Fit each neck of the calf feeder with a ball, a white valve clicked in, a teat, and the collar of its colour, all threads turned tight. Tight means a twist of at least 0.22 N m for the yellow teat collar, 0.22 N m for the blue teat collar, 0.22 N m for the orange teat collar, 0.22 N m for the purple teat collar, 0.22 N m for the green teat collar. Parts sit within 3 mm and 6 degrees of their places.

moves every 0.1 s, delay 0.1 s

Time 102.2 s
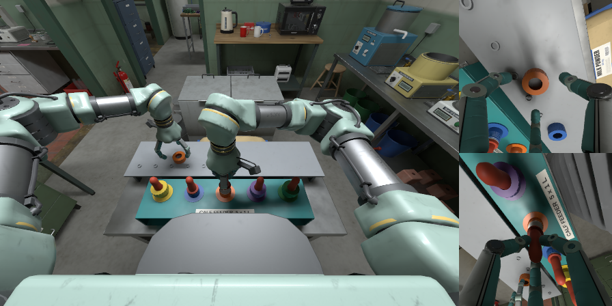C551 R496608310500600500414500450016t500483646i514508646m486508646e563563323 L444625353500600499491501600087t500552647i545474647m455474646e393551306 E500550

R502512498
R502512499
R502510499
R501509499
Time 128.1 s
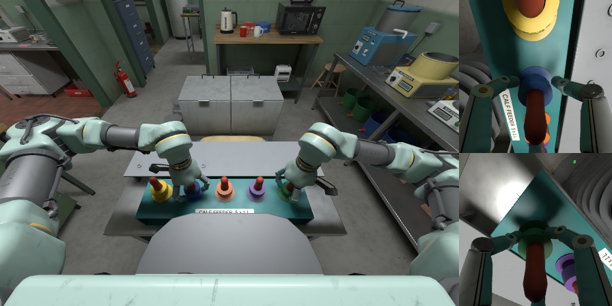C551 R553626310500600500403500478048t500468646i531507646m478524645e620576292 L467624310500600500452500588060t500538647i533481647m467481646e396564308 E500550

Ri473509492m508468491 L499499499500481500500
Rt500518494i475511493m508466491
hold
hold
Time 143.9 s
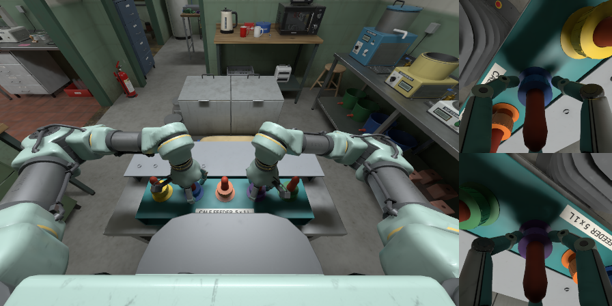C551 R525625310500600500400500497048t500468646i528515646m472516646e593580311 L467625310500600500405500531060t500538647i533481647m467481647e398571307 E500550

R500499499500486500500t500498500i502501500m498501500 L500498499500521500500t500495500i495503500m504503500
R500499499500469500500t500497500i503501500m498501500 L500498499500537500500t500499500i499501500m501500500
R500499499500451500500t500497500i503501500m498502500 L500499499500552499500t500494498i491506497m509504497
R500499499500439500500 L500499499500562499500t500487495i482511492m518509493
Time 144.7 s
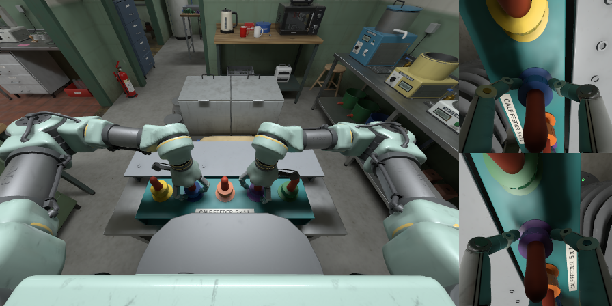C551 R525625310500600500441500419059t500463646i533518647m467519647e594570314 L467626310500600500472500596048t500532646i527483646m471484646e398562309 E500550

R500498499500432500500 L500498499500568500500
R500498499500432501500m500501500 L500498499500567500500
R500498499500432501500 L500498499500567500500
R500499499500431500500 L500498499500567500500e506476503
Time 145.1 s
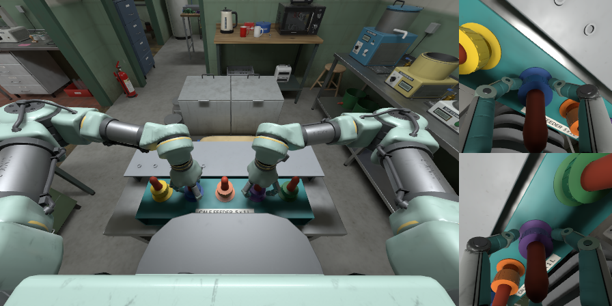C551 R525625310500600500517500401060t500462646i533519647m467519647e594561315 L467626310500600500549500587048t500532646i527483646m471484646e398554310 E500550

R500499499500432500500 L500498499500568500500
R500499498500432500500 L500498499500568500500
R500499498500432500500 L500498499500568499500
R501499498500431500500 L500498499500567500500
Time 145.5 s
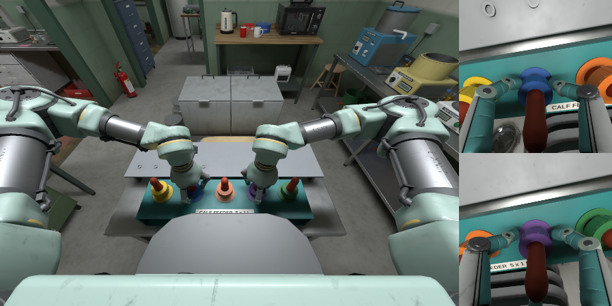C551 R524626310500600500582500443060t500462646i533519647m467519647e593554316 L467627310500600500596500527048t500532646i527483646m471484646e400548311 E500550

R500498499500431500500 L500498499500567500500
R500499499500432500500 L500498499500567500500
R500499499500432500500 L500498499500568500500
R500499499500432500500 L500497499500568500500
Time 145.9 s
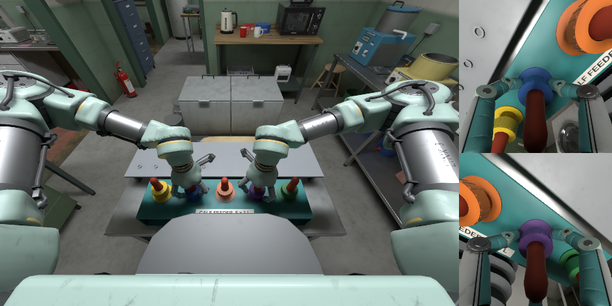C551 R525626310500600500598500520060t500462646i533519647m467519647e591547316 L467627310500600500587500451048t500532646i527483646m471484646e403541311 E500550

R500498499500431500500 L500497499500568500500i480514491
R500498499500431500500 L500498499500568500500
R500499499500431500500 L499498499500568500500i481515491m525509490
R500499499500432500500 L499498499500568500500
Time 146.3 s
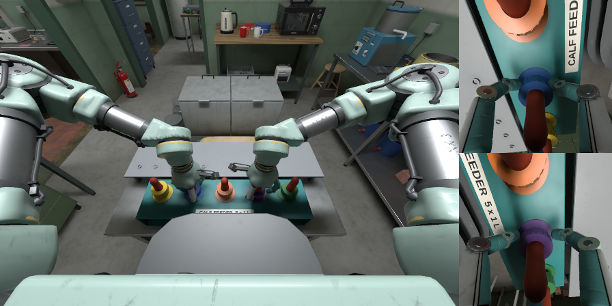C551 R524626310500600500553500585060t500462646i533519647m467519647e588540317 L467627310500600500527500404048t500532646i526482646m470486646e406535312 E500550

R500499499500433500500 L499498500500568500500i483518491m526507490
R500498499500437500500 L500497500500563500500i484521491m526504491
R500499499500445500500 L500497499500556500500i486523491m527500491
R500499499500463500500 L501497499500538500500i487526491m528498491
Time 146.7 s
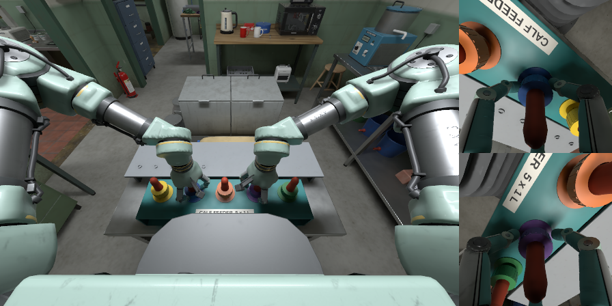C551 R525626310500600500478500598060t500462646i533519647m467519647e585533317 L467627310500600500453499412048t500532646i523478646m469491646e409529312 E500550

L502498499500522499500i489531490m527494491
Lt500483494i491534490m526490492
L502497497m526488493
hold
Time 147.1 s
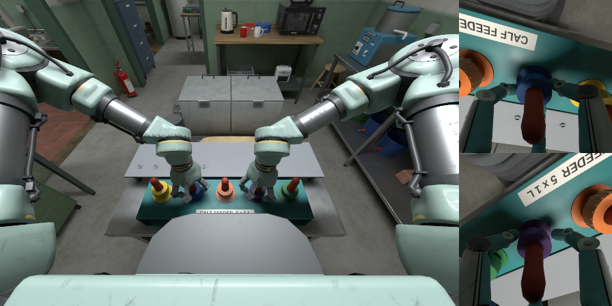C551 R525626310500600500448500586060t500462646i533519647m467519647e585531316 L467627310500600499429499430047t500532646i521473646m472496645e411527311 E500550

R501498499500500500500
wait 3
R501499498
Rt500504500i496498500m504497500 Lt499486496i491527493m520493495
R501499498500502500500t500505500m505497500 L503497497501505500500t500495499i496506499m505499499
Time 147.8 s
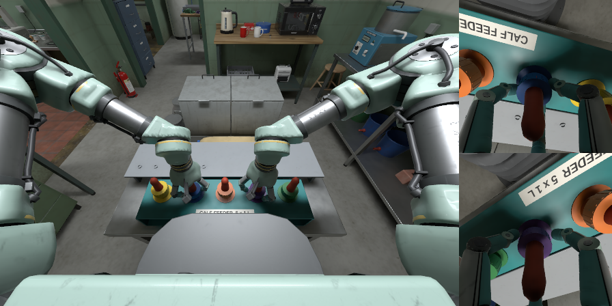C551 R525626310500600500448500585060t500462646i533519647m467519647e584530316 L467627310500600499429500430047t500532646i521473646m472496645e410527311 E500550

R501499498500505500500i495498500 L503497497501506500500t500501500i501500500m499499500
R501499499500512500500t500505500i496498500m505497500 L503498497500507500500t500502500i503500500m499498500
R500499499500521500500t500499500i496498500m500499500 L502497498500504500500t500503500i505500500m499497500
R500500499500537500500t500504499i495497498m506495498 L501495498500490500500t500504500i505499500m499496500e499498498
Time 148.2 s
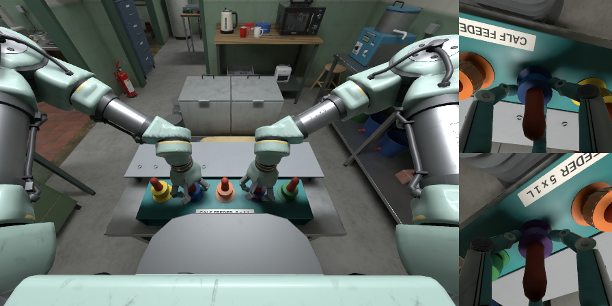C551 R525626310500600500453500588052t500466647i530517647m471518647e585531316 L467627310500600500426500433052t500534647i522472646m468496645e411526312 E500550

R500500499500552500500t500511497i486493495m514490494 L501490498500474500500t500507500i509502501m494489501
R501500499500562500500t500518494i479489491m522486490 L501483498500455500500t500504500i509505501m494488501
R501499498500566500500t500518494i478489491m523486490 L500476499500441500500i507506501m497488501
R500499498500567500500 L500470499500433500500i504505500m501493500
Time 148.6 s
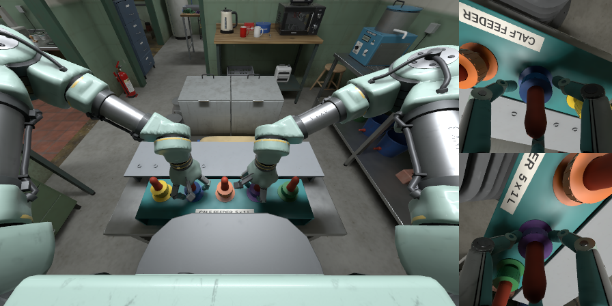C551 R525625310500600500503500600049t500467646i528515646m472517646e587535316 L467623310500600500443500418063t500540647i530474646m464487646e409525311 E500550

R500499499500567500500 L500466499500430500500m502497500
R500499499500567500500m521485490 L500464498500430500500e488489489
R500498499501567500500 L499463498500430500500i501501500
R500498499501567500500 L496464498500430500500
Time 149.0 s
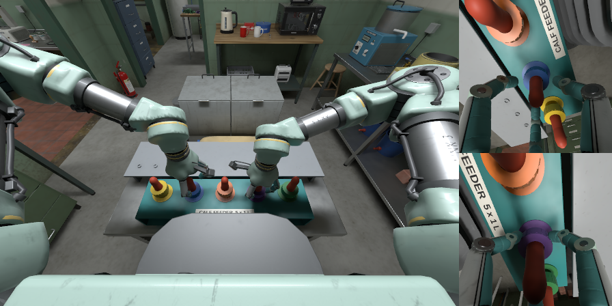C551 R525625310500600499566501575048t500468646i528516646m473517646e590542316 L467614310500600500509500400065t500540647i534479647m464480646e404523307 E500550

R500498499500567500500e505518499 L491467499500430500500
R500499499500567500500 L482476499500429500500
R500499499500568500500 L473486499500429500500
R500498499500568500500 L466494498500429500500
